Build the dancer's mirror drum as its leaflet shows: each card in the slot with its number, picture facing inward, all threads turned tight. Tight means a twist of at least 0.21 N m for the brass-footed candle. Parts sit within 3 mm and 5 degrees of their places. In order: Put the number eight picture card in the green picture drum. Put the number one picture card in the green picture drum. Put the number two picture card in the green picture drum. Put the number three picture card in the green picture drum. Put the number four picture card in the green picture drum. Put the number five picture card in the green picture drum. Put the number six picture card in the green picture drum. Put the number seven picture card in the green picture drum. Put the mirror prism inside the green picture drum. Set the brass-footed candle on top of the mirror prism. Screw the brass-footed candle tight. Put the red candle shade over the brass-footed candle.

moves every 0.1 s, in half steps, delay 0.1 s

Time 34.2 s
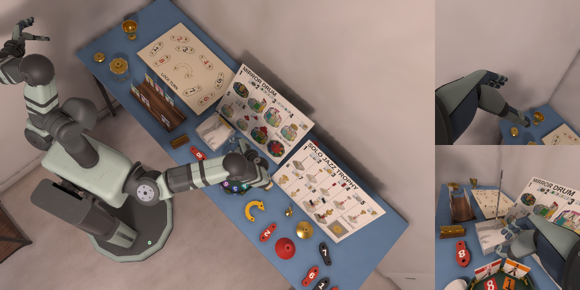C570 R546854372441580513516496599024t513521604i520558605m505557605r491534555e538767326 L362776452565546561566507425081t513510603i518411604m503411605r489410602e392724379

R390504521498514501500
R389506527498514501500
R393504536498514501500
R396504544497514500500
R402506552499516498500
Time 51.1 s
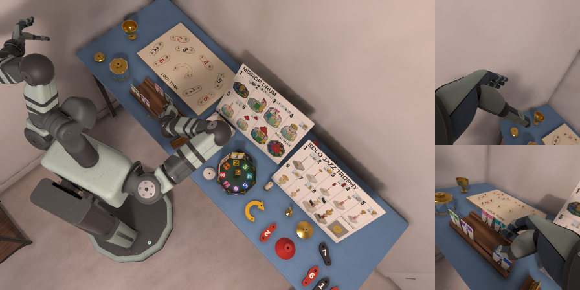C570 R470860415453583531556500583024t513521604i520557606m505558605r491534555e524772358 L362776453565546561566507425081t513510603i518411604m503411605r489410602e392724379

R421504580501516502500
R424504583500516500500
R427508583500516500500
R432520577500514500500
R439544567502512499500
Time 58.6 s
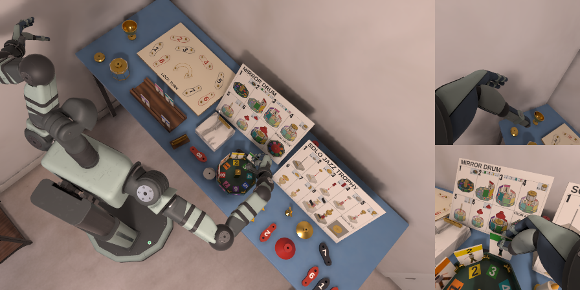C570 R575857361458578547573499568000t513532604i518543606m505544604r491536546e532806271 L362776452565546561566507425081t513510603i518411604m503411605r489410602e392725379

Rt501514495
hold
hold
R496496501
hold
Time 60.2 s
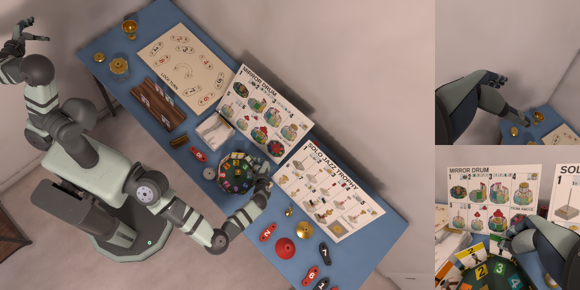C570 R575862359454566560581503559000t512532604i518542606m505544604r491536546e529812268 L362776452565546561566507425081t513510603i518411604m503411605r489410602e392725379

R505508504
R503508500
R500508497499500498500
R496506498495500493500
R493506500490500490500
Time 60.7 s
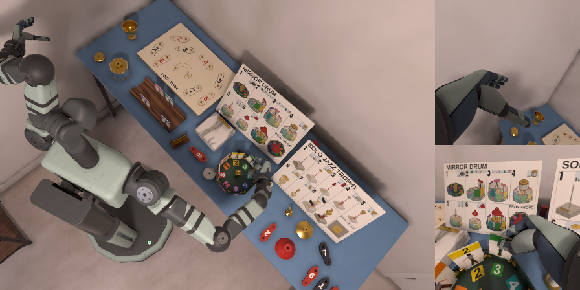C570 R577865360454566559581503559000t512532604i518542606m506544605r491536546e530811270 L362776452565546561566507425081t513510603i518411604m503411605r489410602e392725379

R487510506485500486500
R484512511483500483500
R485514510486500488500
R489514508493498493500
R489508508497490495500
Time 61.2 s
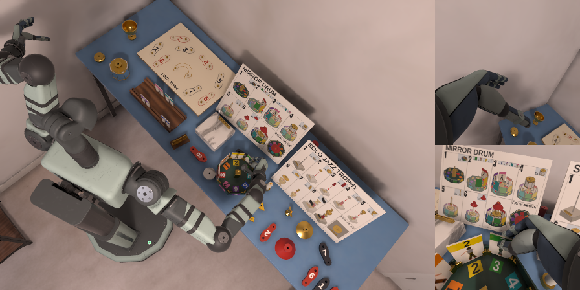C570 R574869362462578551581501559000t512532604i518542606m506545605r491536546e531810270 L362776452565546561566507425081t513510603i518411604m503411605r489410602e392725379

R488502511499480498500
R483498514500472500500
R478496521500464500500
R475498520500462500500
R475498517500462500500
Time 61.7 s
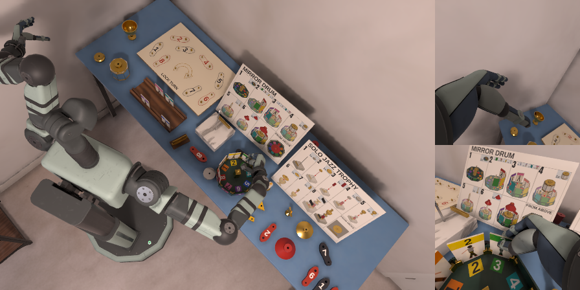C570 R570869365453579540565500576000t512532604i518542606m506544605r491536546e535804276 L362776452565546561566507425081t513510603i518411604m503411605r489410602e392725379

R473496514500460500500
R472496512500460500500
R470498509500460500500
R467498509500462500500
R469498507500462500500t501513496i499490496
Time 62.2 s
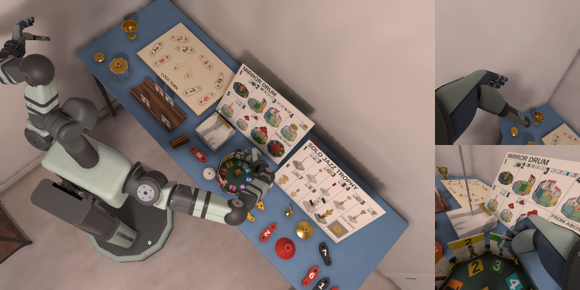C570 R563869368442579521534501594000t512532604i518542606m506544605r491536546e542792291 L362776452565546561566507425081t513510603i518411604m503411605r489410602e392724379

R470498506502464499500
R480498502502476499500
hold
hold
hold
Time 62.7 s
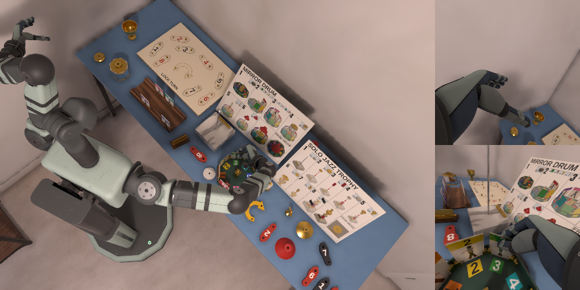C570 R559869369439579508514500599000t512532605i519542606m506544605r491536546e544790300 L362776452565546561566507425081t513510603i518411604m503411605r489410602e392724379

Rt500507497i499496498m500498499
Rt501500500i500501500m500499500
Rt500499500m500501500
hold
Rt500499500i499500500m500502500
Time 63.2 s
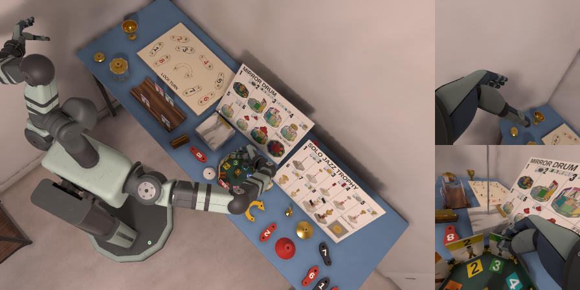C570 R559869369439579509514500599001t513530605i520544606m506545605r491536546e544790300 L362776452565546561566507425081t513510603i518411604m503411605r489410602e392724379

Ri499501500
Rt500495500i500505500m500505500
Rt500493500i500511500m500508500r500499504
Rt500491500i501513500m500511500
Rm500508500r500499504
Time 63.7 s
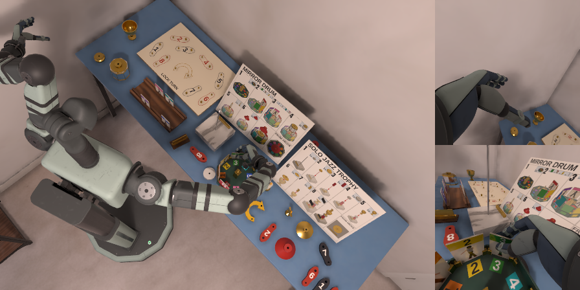C570 R559869369439579509514500599013t512525605i519550606m506552605r491536548e544790300 L362776452565546561566507425081t513510603i518411604m503411605r489410602e392724379

Rt500497499r500499504
Rr500499504
Rr500499504
hold
R497486500
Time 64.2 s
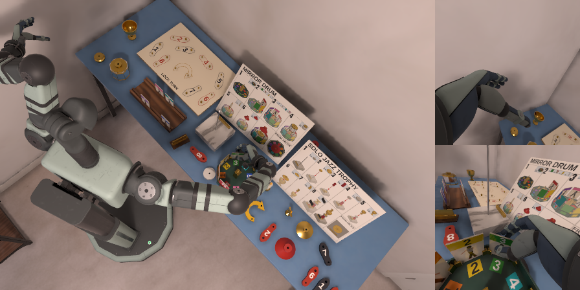C570 R559869369439579509514500599024t512521604i520558606m506558605r491534555e544790300 L362776452565546561566507425081t513510603i518411604m503411605r489410602e392724379

R497466500
R493440500
R485418503500502500500e488486459
R471408511500504500500e488506445
R447410515500508500500e485540440
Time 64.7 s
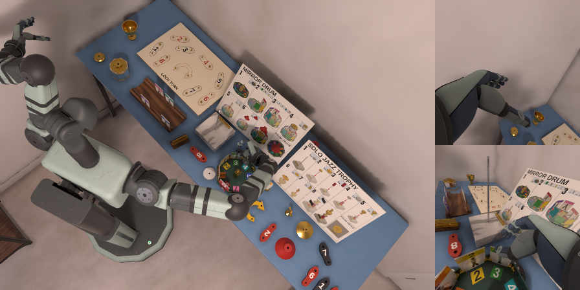C570 R557857370439579510516500599024t512521604i520558606m506558605r491534555e543786294 L362776452565546561566507425081t513510603i518411604m503411605r489410602e392725379

R431416519499510498500
R423424520497510500500
R421426524497512500500e492532479
R421430526497514500500e495506486
R417436531497514500500e498490497
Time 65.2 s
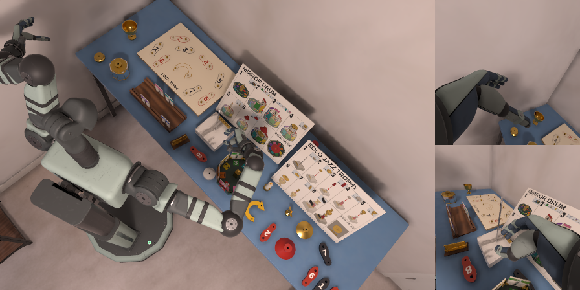C570 R540836376441579515526500597024t512521604i520558606m506558605r491534555e539798282 L362776452565546561566507425081t513510603i518411604m503411605r489410602e392724379

R415440543500516500500e506476508
R414452548500516500500
R411466555500518500500
R413478561499520498500
R415490567499520498500
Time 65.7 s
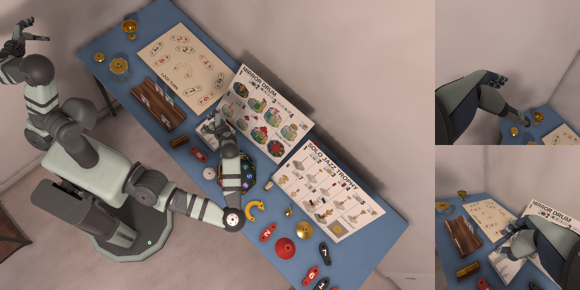C570 R518824389445580523540501592024t512521604i520558606m506558605r491534555e541790285 L362776452565546561566507425081t513510603i518411604m503411605r489410602e392724379

R416502571500520500500
R419518572500520500500
R426532572502520499500
R436546572502518499500
R446558570500516500500
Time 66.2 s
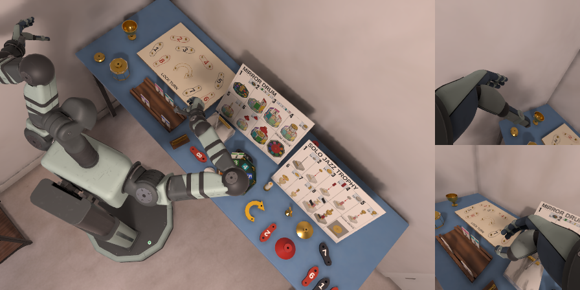C570 R498828408451581532555501583024t512521604i520558606m506558605r491534555e540765311 L362776452565546561566507425081t513510603i518411604m503411605r489410602e392724379

R456572565500516500500
R465578561502514499500e467528623
R468582559500514497500e468540611
R471584557499512498500
R470584555500512500500
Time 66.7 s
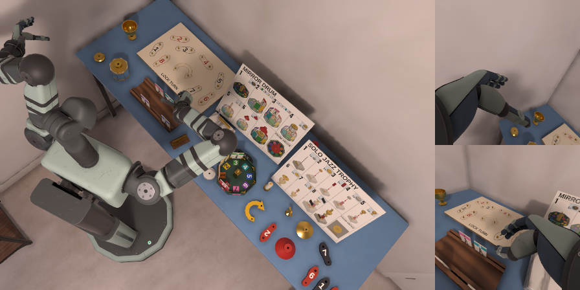C570 R488848426456582537566501575024t512521604i520558606m506558605r491534555e531766344 L362776453565546561566507425081t513510603i518411604m503411605r489410602e392725379

R472588551502510499500
R472590544502508499500
R477582531500506500500
R489544512
R498512501
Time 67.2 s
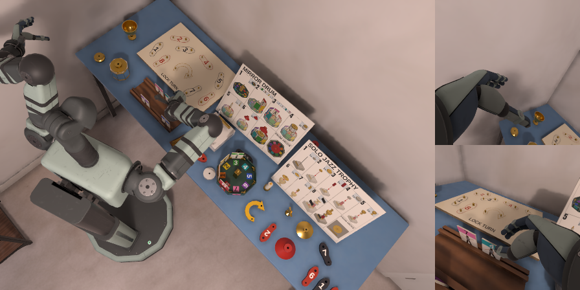C570 R481870437459582540571501571024t512521604i520558606m506558605r491534555e521782364 L362776453565546561566507425081t513510603i518411604m503411605r489410602e392725379

hold
hold
hold
hold
R502500499
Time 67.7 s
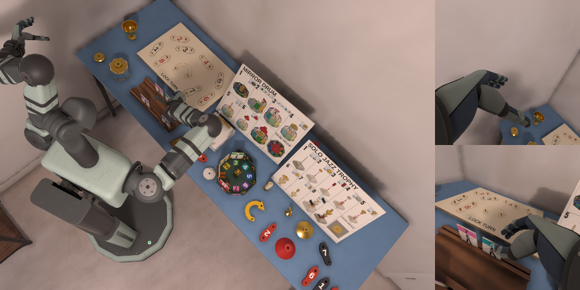C570 R481870437459582541571501570024t512521604i520558606m506558605r491534555e520783365 L362776452565546561566507425081t513510603i518411604m503411605r489410602e392724379

R503500498
hold
hold
hold
R486514508500500497500i500498499m500499500
R475530517t500503500i500494499m500496500
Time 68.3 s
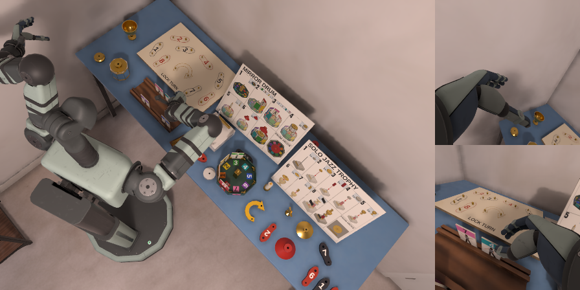C570 R482871437459582541571501570024t512521604i520558606m506558605r491534555e520783365 L362776453565546561566507425081t513510603i518411604m503411605r489410602e392724379

R475536517t500504500m500495500
R485530510i500496500m500495500
R494520502t500503500i500497500m500495500
R500510497t500503500i500497500m500495500
Rt500503500i500496500m500495500
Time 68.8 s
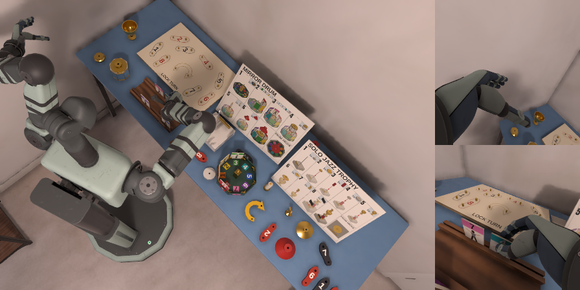C570 R477878441460582541571500570015t513525604i520552605m506552605r491534555e515789370 L362776453565546561566507425081t513510603i518411604m503411605r489410602e392725379

Rt500503500i500496500m500495500
R499498498t500503500i500496500m500495500
Rt500503500i500496500m500495500
Rt500504500i500496500m500496500
Rt500504500i500496500
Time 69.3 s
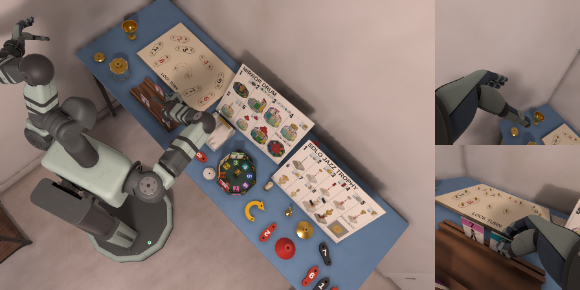C570 R477879441460582541571500570004t513529604i520546605m506544605r491534555e515790370 L362776453565546561566507425081t513510603i518411604m503411605r489410602e392724379

R500490497t500501500i500499500
R500478497t500505498i499498499m499496498r500500499
R499442498t501510496i499496498m499494496r500500497
R499408498t501513495i499495498m499493496
R503390493e514432475
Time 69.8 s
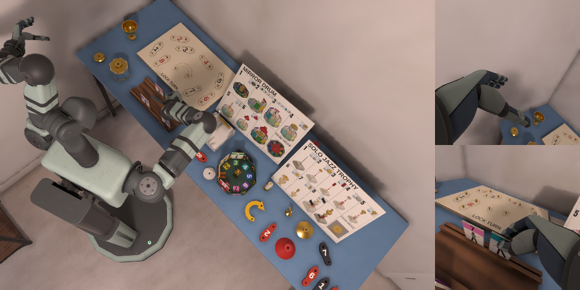C570 R477873441460582541571500571000t513531604i520543605m505543605r491534554e516786369 L362776453565546561566507425081t513510603i518411604m503411605r489410602e392725379

R507390485t501512496i498495498m499493497r500500498e516432467
R519396472r500500498e525434453
R531408454r500500498
R542414441
R544418435501500502500r500501498
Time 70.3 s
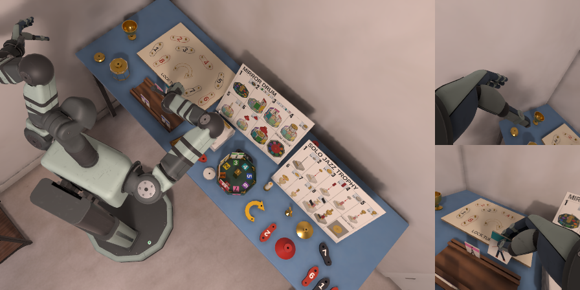C570 R481846436460582541571499570000t513532604i519543605m506542605r491534551e522768358 L362776453565546561566507425081t513510603i518411604m503411605r489410602e392724379

R546420433
R546422433
R549426434500500500500r500501498
R556432434501500502500
R565442432501500502500e540524379
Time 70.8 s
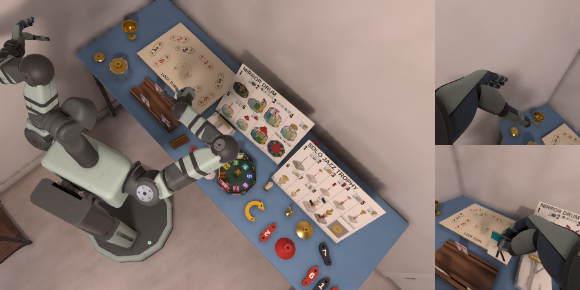C570 R493826419460581542571499570000t513532604i519543605m506542605r491535548e532757332 L362776452565546561566507425081t513510603i518411604m503411605r489410602e392724379

R573454429
R580468429500500500500
R584480431503500500500
R588490434
R589496435
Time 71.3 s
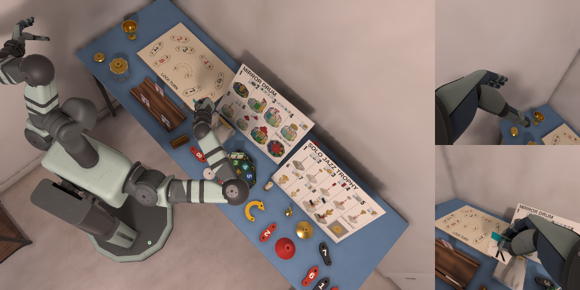C570 R513815401459580543571499570000t513532604i519543605m506542605r491536547e540770300 L362776452565546561566507425081t513510603i518411604m503411605r489410602e392725379

R588502438501500502500
R591508438
R590516444
R591522448500502500500e485558464
R593530454
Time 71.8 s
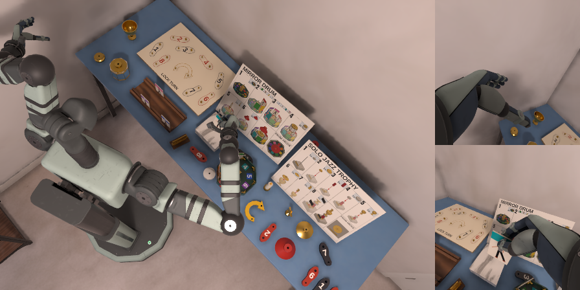C570 R537817385457579544571499570000t513532604i519543605m506542605r491536547e539795282 L362776452565546561566507425081t513510603i518411604m503411605r489410602e392725379

R592540457500500500500
R591546463503500500500
R589550467
R589554470
R587554471
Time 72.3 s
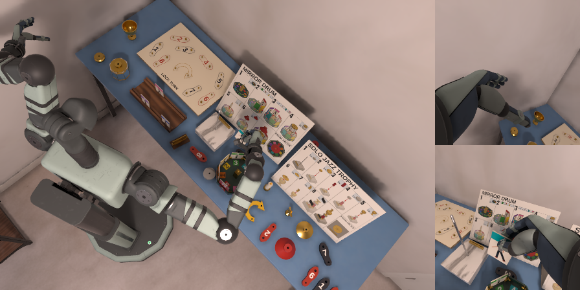C570 R561828374457578545572500570000t513532604i519543605m506542605r491536547e536803276 L362776452565546561566507425081t513510603i518411604m503411605r489410602e392725379

R575562467500502500500t500512496
R556566468
R524570468
R497568471502500499500
R477566474
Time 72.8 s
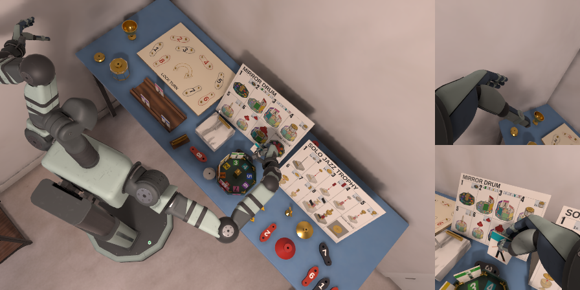C570 R579845366457578545572500569000t513532604i519543605m506542605r491536547e536803277 L363776452565546561566507425081t513510603i518411604m503411605r489410602e392725379

R474562477
R482540485
hold
hold
hold
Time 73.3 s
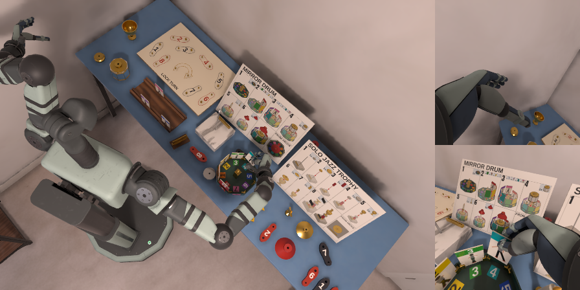C570 R575857362457578546572499570000t513532604i519543605m506542605r491536547e532809272 L362776452565546561566507425081t513510603i518411604m503411605r489410602e392725379

hold
hold
R496496498
R494496499
hold
hold
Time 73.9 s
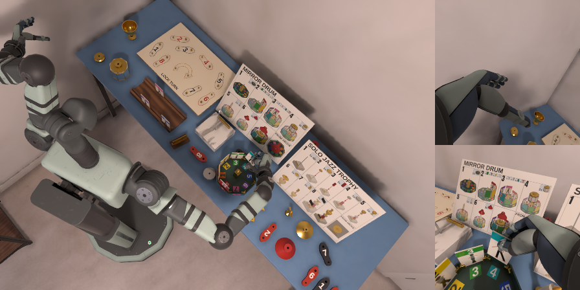C570 R575857362457578546572499570000t513532604i519543605m506542605r491536547e532809272 L362776452565546561566507425081t513510603i518411604m503411605r489410602e392725379

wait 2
Rt499512496i500495498m499493496
Re502488499
hold
R495500493506500498500e496496491
R496502488518498497500
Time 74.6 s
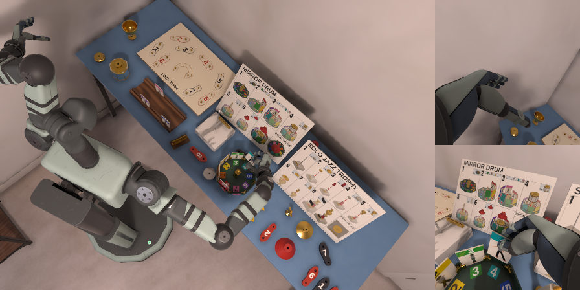C570 R575857362457578545572500569000t512531604i520543605m505542605r491536547e532808272 L362776452565546561566507425081t513510603i518411604m503411605r489410602e392724379

R496506483522498497500
R497504485523498498500
R496512488516500499500
R498518494
R500518503502500499500
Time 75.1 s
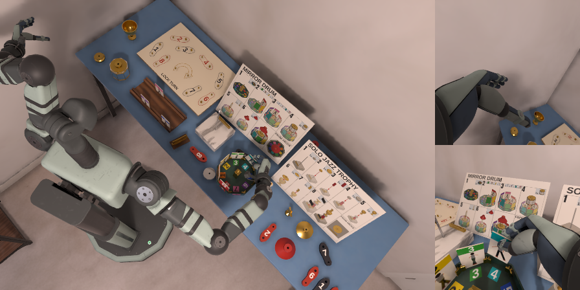C570 R574859359457570557571487569000t512531604i520543605m505542605r491536547e528813268 L362776452565546561566507425081t513510603i518411604m503411605r489410602e392725379

R503514508
R505510507
R507508503
R504508499
R502508496499500498500
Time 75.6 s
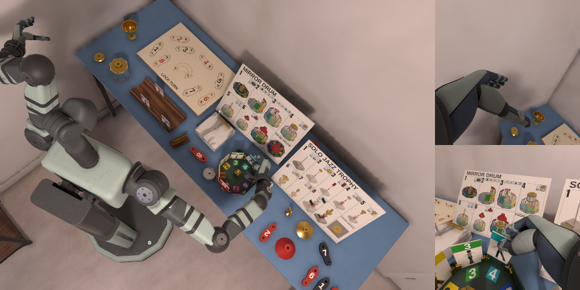C570 R576863360457570557571486569000t512531604i520543605m505542605r491536547e530813270 L362776452565546561566507425081t513510603i518411604m503411605r489410602e392725379

R497506500494500495500
R494506502490500490500
R487508506487500485500
R482514510483500483500
R485516510486500488500
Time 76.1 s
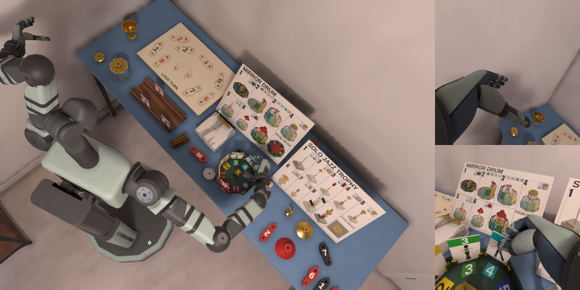C570 R575866361462576553570486570000t512531604i520543605m505542605r491536547e530812270 L362776452565546561566507425081t513510603i518411604m503411605r489410602e392725379

R489516508491500491500
R490510507497492495500
R487502509499482498500
R483498514500474500500
R478498518500466500500t501512495
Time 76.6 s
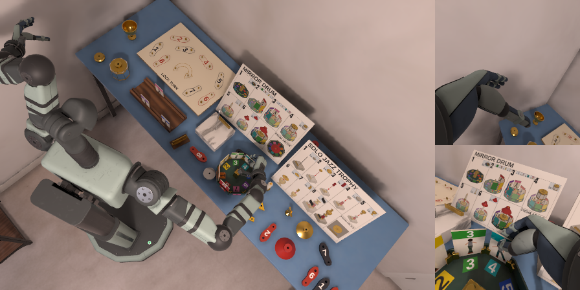C570 R573869363465582545565487575000t512531604i520543605m505542605r491536547e532810272 L362776452565546561566507425081t513510603i518411604m503411605r489410602e392725379

R475498520500462500500
R475498517500462500500
R475498513500462500500
R472496510499462498500
R467498509500460500500
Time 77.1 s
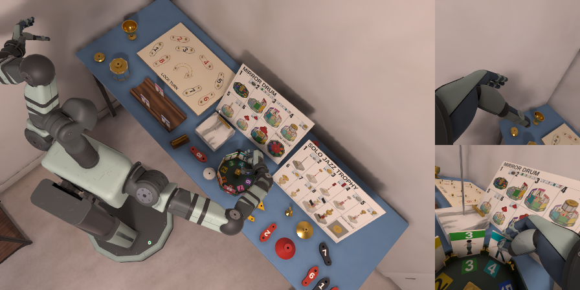C570 R568869367453582531538487592000t513531604i520543605m505541605r491536547e541795286 L362776452565546561566507425081t513510603i518411604m503411605r489410602e392725379

R467498509501462502500
R467498506500462500500
R469498505500462500500
R477498502500474500500
hold
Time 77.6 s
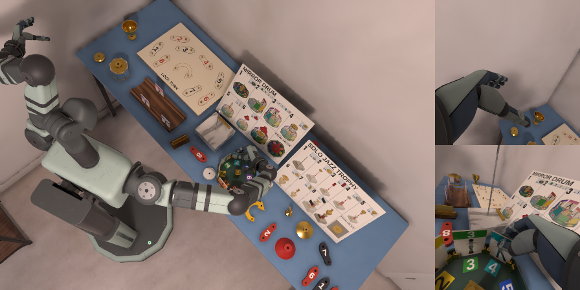C570 R560869369445582513503487599000t513532604i520543605m505542605r491536547e544791300 L362776452565546561566507425081t513510603i518411604m503411605r489410602e392725379

R494496499502498499500
hold
Rt500510496i499496498m499494497
Rt500504499i499498500m500498499
Rt500499500i500501500m500501500
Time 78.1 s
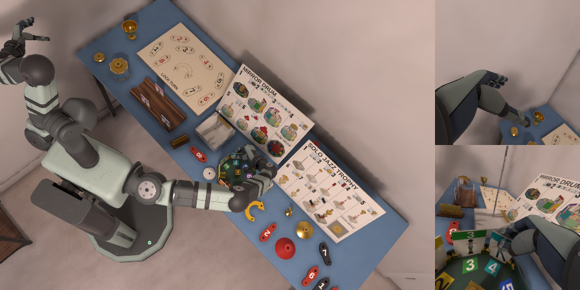C570 R558869369444582510498487599000t513531604i520543605m505542605r491536547e544791302 L362776452565546561566507425081t513510603i518411604m503411605r489410602e392725379

hold
Ri500501500m500501500
Rt500499500i500501500
Rt500498500i500503500m500502500
Rt500493500i500507500m500507500r500499502
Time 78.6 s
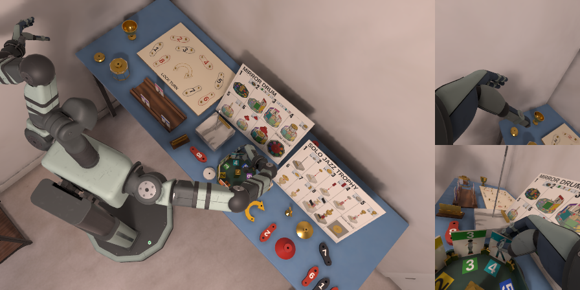C570 R558869369444582510499487599002t513530604i520545605m506544606r491536547e544791302 L362776452565546561566507425081t513510603i518411604m503411605r489410602e392725379

Rt500490500i500511500m500513500r500499504
Ri500510500m500512500r500499504
Rt500496500r500499505
Rr500499504
Rt500501500r500499504
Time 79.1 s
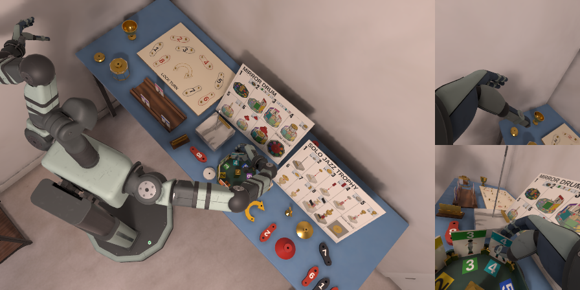C570 R558869369444582510499487599024t513520604i520556605m506557605r491534552e544791302 L362776452565546561566507425081t513510603i518411604m503411605r489410602e392725379

R499480498r500500502
R497458500
R496432505
R497412510500502500500
R499402520498506501500
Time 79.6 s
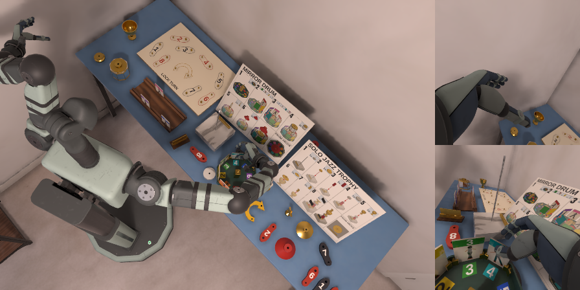C570 R558862369444582510499487599024t513521604i520557605m506557605r492534555e544786299 L363776452565546561566507425081t513510603i518411604m503411605r489410602e392725379

R501398536498508501500
R504398551498510501500e491458504
R505398555498512501500e492464510
R505400555498514501500e493464515
R505398555498514501500e492462520
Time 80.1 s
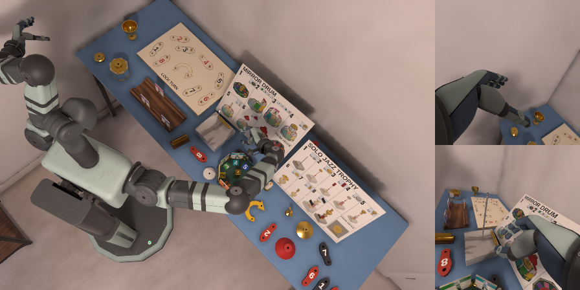C570 R560837380444582514507488599024t513521604i520557605m506557605r492534555e541774298 L362776452565546561566507425081t513510603i518411604m503411605r489410602e392725379

R500400556498514501500
R491406557496516501500
R475414562496520501500
R453424565497524502500
R427444563497528502500
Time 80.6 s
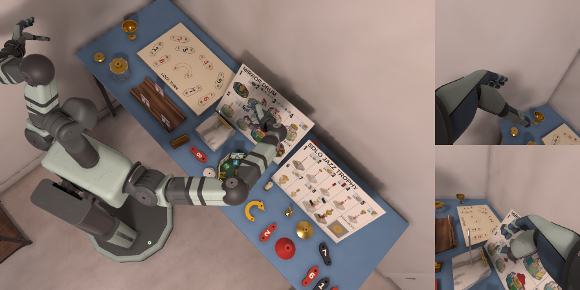C570 R559812395446582520522491597024t513521604i520557605m506557605r492534555e538763303 L362776452565546561566507425081t513510603i518411604m503411605r489410602e392724379

R409470554497530502500
R399496544497530502500
R394516538496528501500
R399534527496524501500
R402552517497522502500e496492522
